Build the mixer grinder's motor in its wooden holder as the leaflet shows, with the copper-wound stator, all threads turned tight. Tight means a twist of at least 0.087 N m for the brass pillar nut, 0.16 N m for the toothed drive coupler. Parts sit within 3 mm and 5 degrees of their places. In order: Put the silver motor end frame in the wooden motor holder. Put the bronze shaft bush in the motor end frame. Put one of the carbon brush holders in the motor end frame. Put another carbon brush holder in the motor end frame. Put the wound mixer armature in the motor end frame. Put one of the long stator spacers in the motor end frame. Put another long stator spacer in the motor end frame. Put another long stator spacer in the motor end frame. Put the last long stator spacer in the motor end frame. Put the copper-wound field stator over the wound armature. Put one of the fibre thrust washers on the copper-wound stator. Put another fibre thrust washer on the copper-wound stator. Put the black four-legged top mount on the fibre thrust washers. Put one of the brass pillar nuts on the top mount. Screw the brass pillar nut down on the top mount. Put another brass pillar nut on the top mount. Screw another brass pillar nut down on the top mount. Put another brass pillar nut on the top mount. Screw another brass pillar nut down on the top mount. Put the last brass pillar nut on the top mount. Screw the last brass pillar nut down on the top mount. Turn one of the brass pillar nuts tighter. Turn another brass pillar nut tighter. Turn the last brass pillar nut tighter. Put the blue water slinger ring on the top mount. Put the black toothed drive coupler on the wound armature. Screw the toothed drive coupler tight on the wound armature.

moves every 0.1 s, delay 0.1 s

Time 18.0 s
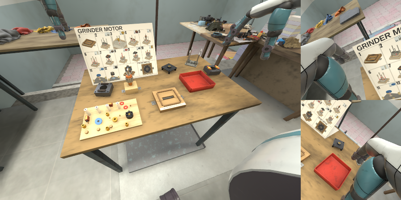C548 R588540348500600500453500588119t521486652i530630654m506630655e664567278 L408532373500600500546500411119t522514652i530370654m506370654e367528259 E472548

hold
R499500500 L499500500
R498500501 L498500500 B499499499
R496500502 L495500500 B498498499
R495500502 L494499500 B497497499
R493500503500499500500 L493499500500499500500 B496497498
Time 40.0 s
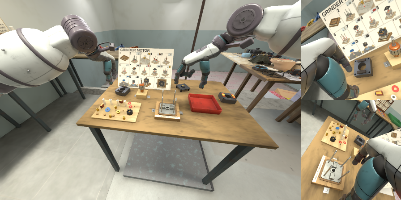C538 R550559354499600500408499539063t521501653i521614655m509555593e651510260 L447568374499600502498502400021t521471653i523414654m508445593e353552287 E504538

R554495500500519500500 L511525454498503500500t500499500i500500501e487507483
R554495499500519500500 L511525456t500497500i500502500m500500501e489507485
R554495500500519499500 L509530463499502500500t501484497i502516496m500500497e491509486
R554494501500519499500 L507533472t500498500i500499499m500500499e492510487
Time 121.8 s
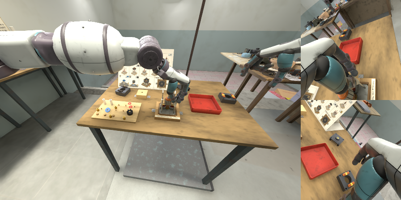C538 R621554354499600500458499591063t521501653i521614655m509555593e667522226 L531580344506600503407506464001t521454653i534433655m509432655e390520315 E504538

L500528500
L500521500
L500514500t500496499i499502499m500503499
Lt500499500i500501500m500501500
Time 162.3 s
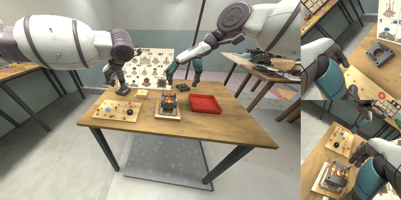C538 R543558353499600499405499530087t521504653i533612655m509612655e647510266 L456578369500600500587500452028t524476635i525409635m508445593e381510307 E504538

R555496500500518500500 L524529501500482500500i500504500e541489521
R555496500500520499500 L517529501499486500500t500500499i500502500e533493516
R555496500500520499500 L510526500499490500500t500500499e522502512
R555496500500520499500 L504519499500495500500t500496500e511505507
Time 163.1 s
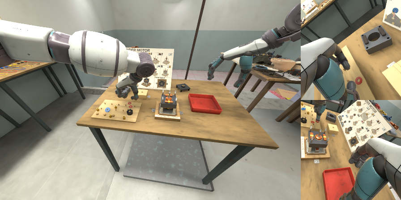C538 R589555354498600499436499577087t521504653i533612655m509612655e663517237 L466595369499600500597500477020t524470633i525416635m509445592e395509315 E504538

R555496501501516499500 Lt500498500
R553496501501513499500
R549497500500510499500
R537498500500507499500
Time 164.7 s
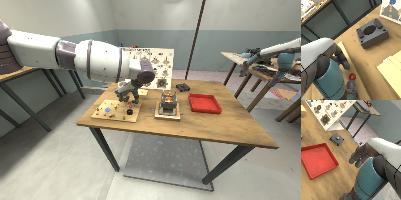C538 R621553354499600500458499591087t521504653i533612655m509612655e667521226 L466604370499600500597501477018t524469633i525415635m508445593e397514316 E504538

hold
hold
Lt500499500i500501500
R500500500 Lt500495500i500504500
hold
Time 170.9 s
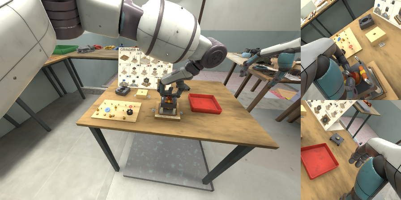C538 R621553354499600500458499591087t521504653i533612655m509612655e667522226 L523580352500600500599500486004t524461634i527428635m508445585e447493320 E504538

Lt500502500
Lt500502500i500498500
Lt500504500i499496500
Lt500506500i499492501m500500502
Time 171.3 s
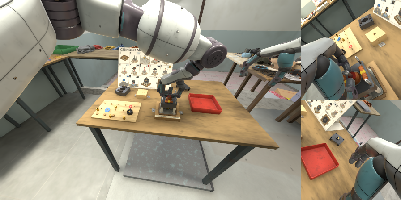C538 R621553354499600500458499591087t521504653i533612655m509612655e667522226 L523580352500600500599500486008t524463634i527425634m508445585e447493320 E504538

Lt500503500m500501505
Lm500501506
Li500498500m500500505
Lm500500503
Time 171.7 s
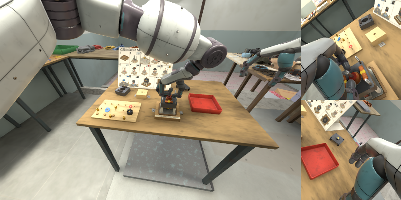C538 R621553354499600500458499591087t521504653i533612655m509612655e667522226 L523580352500600500599500486014t524466634i526419635m508446591e447493320 E504538

Lm500500502
Lt501500499
hold
L500499500
L500493500
L499485500t500502500i500498500e498489495
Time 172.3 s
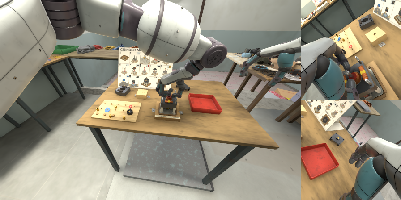C538 R621553354499600500458499591087t521504653i533612655m509612655e667522226 L523579352500600500599500486014t524466633i526418635m508446592e447493320 E504538

L498473500t500503500i500497500
L495465500500501500500
L485474502500503500500
L473489505500506500500
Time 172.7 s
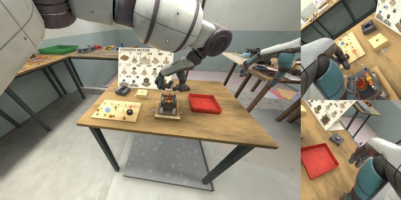C538 R621553354499600500458499591087t521504653i533612655m509612655e667522226 L520567353500600501599500484018t524469633i526415635m508446592e443486317 E504538

L460505507499508500500e460497496
L451513509500511500500e451501495
L448516508500513500500e447503493
L448517508500514500500e447505491
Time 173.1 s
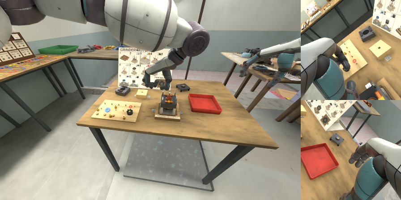C538 R621553354499600500458499591087t521504653i533612655m509612655e667522226 L501571356500600500595500469018t524469633i526415635m508446592e424487315 E504538

L449516508500514500500
L448518508500514501500
L450520508500514500500e448513486
L453524507500513500500e452513485
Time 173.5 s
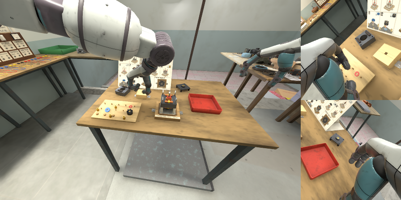C538 R621553354498600500458499591087t521504653i533612655m509612655e667522226 L480579360500600499587500450018t524469633i526415635m508446592e401491310 E504538

L463531505501510500500e462518490
L474537503501508500500e469535499
L487533502500505500500e479533503
L495524502500502500500
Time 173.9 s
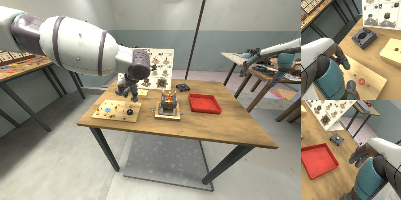C538 R621553354499600500458499591087t521504653i533612655m509612655e667522226 L468592361500600499580500440018t524469633i526415635m508446592e387502308 E504538

L500511501
hold
hold
hold
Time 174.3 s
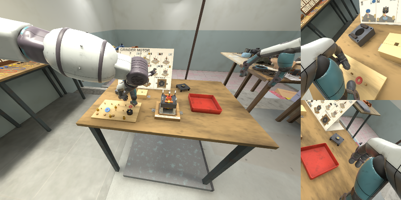C538 R621553354499600500458499591087t521504653i533612655m509612655e667522226 L468595361499600500579500439018t524469633i526415635m508446592e387504309 E504538

L500505501t500499500i500502500
L501511502i500501500
L502518502t500497499i500503499m500500498
L503521502t500498500i500502500m500500501
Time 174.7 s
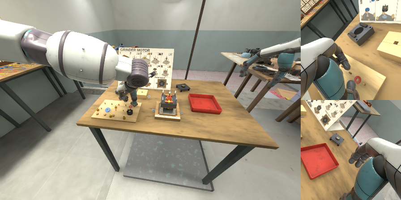C538 R621553354499600500458499591087t521504653i533612655m509612655e667522226 L468599362499600500579500439016t524468633i526416635m508446592e388506310 E504538

L502518501t500499500m500500501
L500512500501501500500t500498500i500503500m500500498e502503502
L499506499t500501500i499500500m500499500
Lt500499500i500499500m500500501
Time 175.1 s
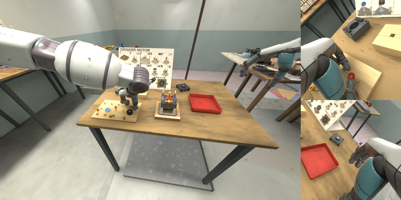C538 R621553354499600500458499591087t521504653i533612655m509612655e667522226 L469605362499600500579501439013t525466633i526419635m508446591e389509311 E504538

L500500500m500500502
Li500502500
Lt499496500i500505500
hold
Lt500496500i501505500
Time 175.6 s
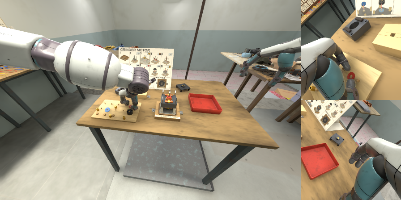C538 R621553354499600500458499591087t521504653i533612655m509612655e667522226 L469605362499600500579501439010t524464633i526421635m508446593e389509311 E504538

Li500505500
hold
Lt500498500i500505500
Lt500497500i501505500
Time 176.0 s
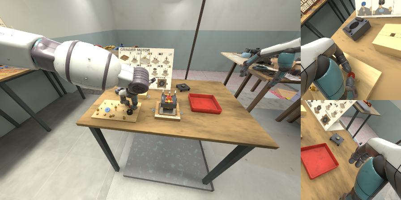C538 R621553354499600500458499591087t521504653i533612655m509612655e667522226 L469605362499600500579501439005t524461633i527426635m508446593e389509311 E504538

Lt500501500i500501500
Lt500498499i500502499m500500498
Lt500498498i500502498m500501496
Lt501495498i501504498
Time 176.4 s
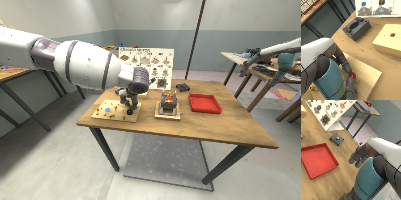C538 R621553354499600500458499591087t521504653i533612655m509612655e667522226 L469605362499600501579501439004t524461633i527427635m508446591e389509311 E504538

Lm500500496
Lm500500496
Lm500500496
L500499500t500496499m500500496
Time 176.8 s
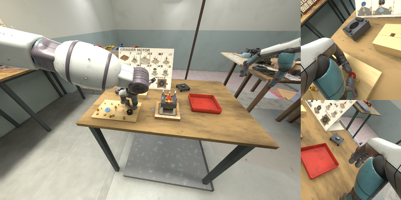C538 R621553354499600500458499591087t521504653i533612655m509612655e667522226 L469605362499600501579501439004t524461633i527427635m509446586e389509311 E504538

L500494500
L502486500500499500500m500500497
L508473499500497500500t500495498m500499497
L517464497500495500500e515481501
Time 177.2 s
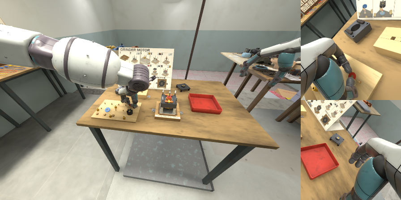C538 R621553354499600500458499591087t521504653i533612655m509612655e667522226 L470599362500600501580501440004t524461634i527427635m509446582e390506311 E504538

L530463495500492500500e528477506
L540467493499489500500
L546470493499488501500
L546471493499487501500e549486513
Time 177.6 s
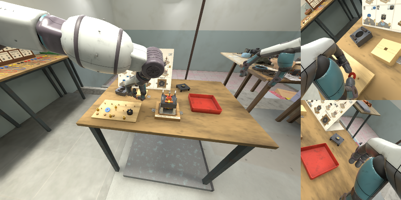C538 R621553354499600500458499591087t521504653i533612655m509612655e667522226 L485584359500600501588500452005t524461634i527427635m509445581e404499315 E504538

L546471493500487500500e550485510
L546471493500486500500e550484507
L546471492499487500500e553474500
L546471492499488500500e553472496
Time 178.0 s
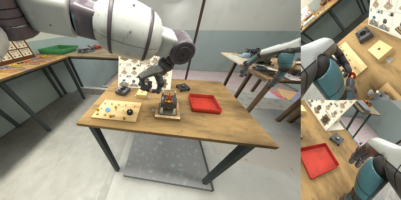C538 R621553354499600500458499591087t521504653i533612655m509612655e667522226 L504572356500600500596500471005t524461634i527427635m509445581e425490317 E504538

L544472492500489500500e547482497
L540478493500491500500e541490498
L530492496500494500500
L521507498500496500500
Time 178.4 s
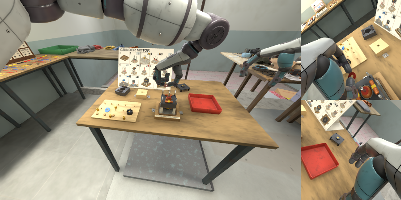C538 R621553354499600500458499591087t521504653i533612655m509612655e667522226 L519563353500600501599501483005t524461634i527427635m509445581e440485316 E504538

L510516499
L503516500
L500510500
hold
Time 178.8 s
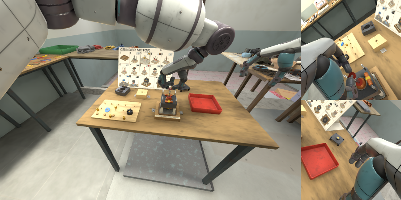C538 R621553354499600500458499591087t521504653i533612655m509612655e667522226 L524569353499600500599501486005t524461634i527427635m509445581e446488318 E504538

L500500499
hold
hold
L499503500
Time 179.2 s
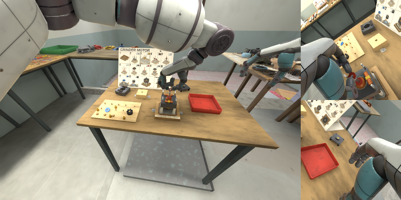C538 R621553354499600500458499591087t521504653i533612655m509612655e667522226 L524569353500600501599501485005t524461634i527427635m509445581e446488318 E504538

L499506499
L499508499
L500507499
L500504500499499500500
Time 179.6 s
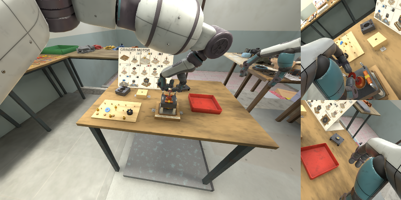C538 R621553354499600500458499591087t521504653i533612655m509612655e667522226 L523572352500600501599501485005t524461634i527427635m509445581e446490319 E504538

hold
L500500500500500500500
hold
L500501500
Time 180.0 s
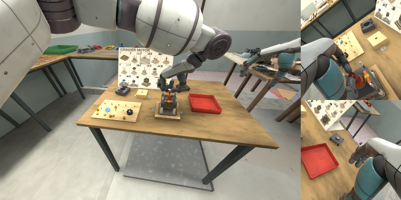C538 R621553354499600500458499591087t521504653i533612655m509612655e667522226 L523572352500600500599500486005t524461634i527427635m509445581e446490319 E504538

L500504500
L500508500
L500512500
L500514500
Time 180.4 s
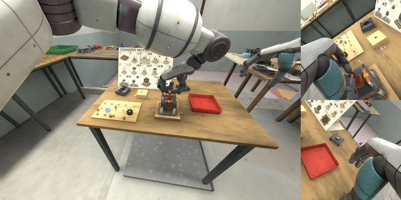C538 R621553354499600500458499591087t521504653i533612655m509612655e667522226 L523575352500600500599500486005t524461633i527427635m509445581e446492320 E504538

L500513500
L500509500t501496498i500503499
L500505500t500499500i500501500
Lt500501500i500499500
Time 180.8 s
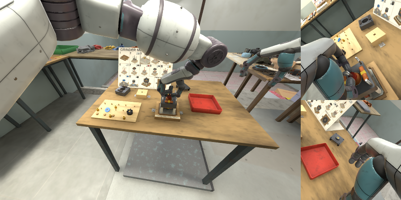C538 R621553354499600500458499591087t521504653i533612655m509612655e667522226 L523579352500600500599501486005t524461633i527427636m509445581e447494321 E504538

hold
Lt500502500i500498500
Lt500503500i499495500m500501504
Lt500506500i499492500m500500507
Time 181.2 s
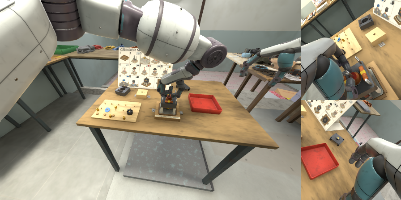C538 R621553354499600500458499591087t521504653i533612655m509612655e667522226 L523579352500600500599500486007t524462633i527426636m509445581e447494321 E504538

Lt500504500m500501509
Lt500502500m500500507
Lm500500505
Lt500499500
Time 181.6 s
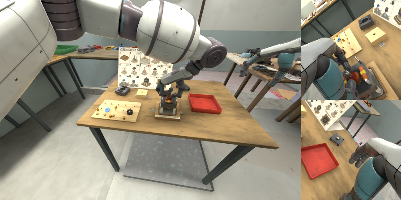C538 R621553354499600500458499591087t521504653i533612655m509612655e667522226 L523579352500600500599500486014t524466633i526418636m509446591e447494321 E504538

hold
hold
R495502505t500496500i500503500m500504500 L500492500e501493497
R489505512t500494500i500506500m500506500 L500483500e498489495
R480510522500501500500 L497470500500501500500e495483492
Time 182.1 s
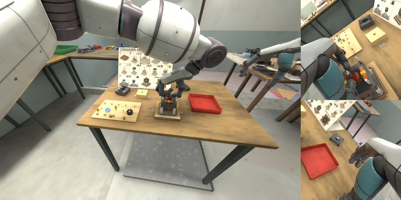C538 R620554355499600500458499591091t521503653i534614655m509614655e666521228 L523577352500600500599501486013t524466633i526418636m509446592e446492320 E504538

R473515530500502500500 L492463502500503500500e488480490
R467518535500502499500 L478466504500506500500e474481490
R464518538500502499500 L463478507500509500500e459487491
R463519539501502500500 L451488508500512500500e448491490
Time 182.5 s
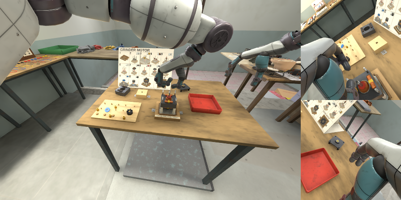C538 R608560368499600499460500592099t521498653i534618655m509618655e660515243 L517564353499600500598501479013t524466633i526418636m509446592e436485316 E504538

R463519539501503500500 L446492509500515500500e441495488
R465519538501503500500 L444493509500517500500e437498485
R465518538501503500500 L444493509500518500500e436499481
R465519538501503500500 L444494509500519500500e435502477
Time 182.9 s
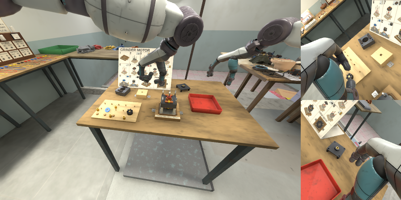C538 R593568384499600499464501593099t521498653i534618655m509618655e652511261 L494560357500600500591500458013t524466633i526418636m509446592e410483309 E504538

R464519539501503500500 L445494509500520500500e435505474
R464519539501503500500 L445494509500520500500e434512472
R464518539501503500500 L445493509500520500500e432526473
R465520538 L444494509500520500500e431542474
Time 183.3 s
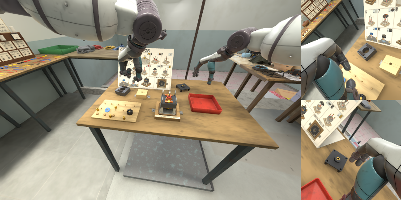C538 R578575400498600499468501595099t521498653i534618655m509618655e639510278 L471557361499600500574500433013t524466633i526418636m509446592e382489298 E504538

R466520538501502499500 L443494510501519500500e436542470
R470525533502502499500 L444494510501517499500e442540466
R477528525502502500500 L445493509500515499500e449541466
R488526514 L447494508500513500500e456542468
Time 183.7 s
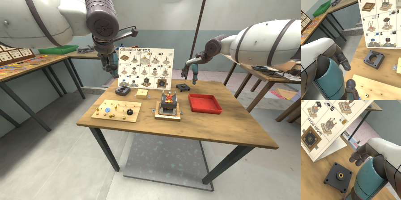C538 R565585415499600499470501596099t521498653i534618655m509618654e626514292 L448554365500600500554500416013t524466633i526418636m509446592e358507285 E504538

R496520506 L451494508501510500500
R500511502 L463496506501507500500
L477497503500504500500
L490499501
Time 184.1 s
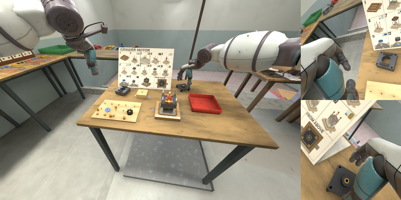C538 R563592418499600500471500596099t521498653i534618655m509618655e624516294 L429552368500600500542500409013t524466633i526418636m509446592e347516275 E504538

L497500501
hold
hold
R500504500
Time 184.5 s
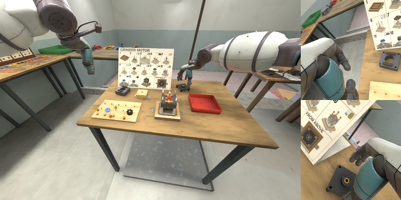C538 R563592418499600500471499596099t521498653i534618655m509618654e624516294 L427552369500600500541500409013t524466633i526418636m509446592e347516274 E504538

R500509501499500499500
R501516501
R500520501
R501518501
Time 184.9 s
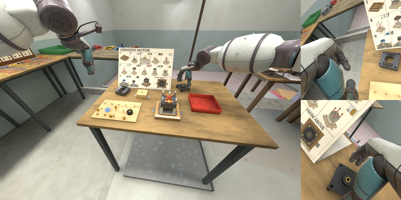C538 R563597418499600499471501596099t521498653i534618655m509618655e623518295 L428552369500600500541500409013t524466633i526418636m509446592e347516274 E504538

R500512500
hold
hold
hold
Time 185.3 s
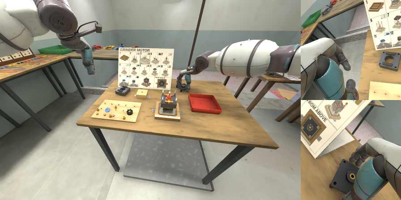C538 R563601418499600499471501596099t521498653i534618655m509618655e623519296 L428552369500600500541500409013t524466633i526418636m509446592e347516274 E504538

R500500500t500503500i500498500m500497500
Rt500505500i500496500m500495500
hold
Rt500505500i500496500m500495500
Rt500504500i500496500m500495500
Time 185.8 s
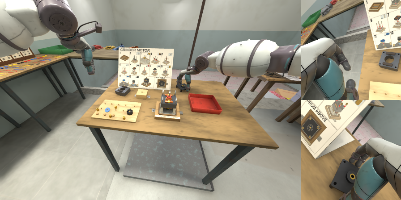C538 R563601418499600499471501596091t521503653i533614655m509613654e623519296 L428552369500600500541500409013t524466633i526418636m509446592e347516274 E504538

Rt500504500i500496500m500495500
Rt500504500i500496500m500495500
Rt500504500i500496500m500495500
Rt500504500i500496500m500501500
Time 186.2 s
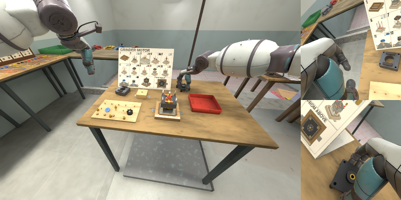C538 R563601418499600499471501596080t521508653i533608655m509608655e623519296 L428552369500600500541500409013t524466633i526418636m509446592e347516274 E504538

Rt500499500i500496500m500501500
Rt500501500i500501500m500499500
Rt500505500i500499500m500496500
Rt500510500i500498500m500495499
Rt501510500i500496500m500495499
Rt501510500i500495500m500494499
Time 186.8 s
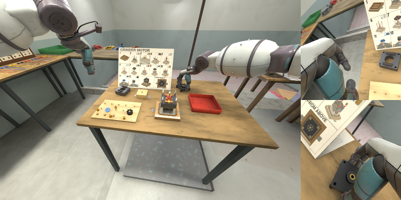C538 R563601418499600499471501596078t522509653i534607655m509607654e623519296 L428552369500600500541500409013t524466633i526418636m509446592e347516274 E504538

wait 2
R500492500t500510500
R499483498500501500500
R496469491501502500500
R493461480500504500500
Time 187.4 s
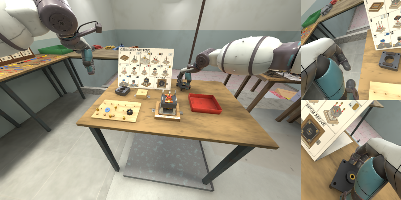C538 R562595416499600500473500596078t521509653i534607655m509607654e624515294 L428552369500600500541500409013t524466633i526418636m509446592e347516274 E504538

R488458468500506500500e512471480
R485463460500507500500e513472478
R481469456500507500500e511472478
R479471456499508500500e507472480
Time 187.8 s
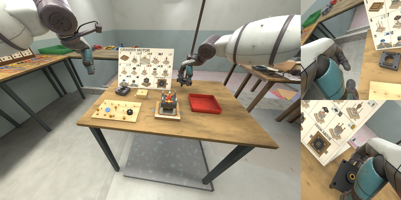C538 R556579401499600501482499598078t521509653i534607655m509607654e629503285 L427552369500600500541500409013t524466633i526418636m509446592e347516274 E504538

R475474456499509499500e502474484
R472476456499510499500
R470479456499509500500
R468481456499509500500
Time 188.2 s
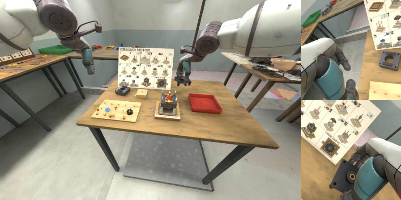C538 R545568383499600501495499600078t521509653i534607655m509607654e630492278 L428552368500600500541500409013t524466633i526418636m509446592e347516274 E504538

R467483456498509500500
R467482456498508500500e487478497
R467482457499507499500e488479497
R469485459499506499500e489487501
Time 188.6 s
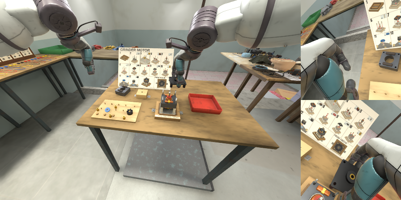C538 R531561364499600501508499600078t521509653i534607655m509607654e625482276 L428552369500600500541500409013t524466633i526418636m509446592e347516274 E504538

R475497467499505500500e492501508
R482511477499504500500e495506510
R491519488
R496518496
